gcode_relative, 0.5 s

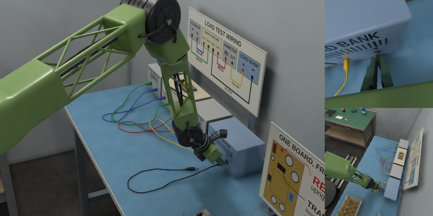R 1008 -279 41, 52 -36 -77, -57 -82 0, 10. Base. Camera -228 -719 1015, 75 42 -50, 50 -87 2

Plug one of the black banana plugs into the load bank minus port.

G91 G1 X4.5 Y-3.7 Z0.9 A0.9 B1.5 C-0.1 S0.0
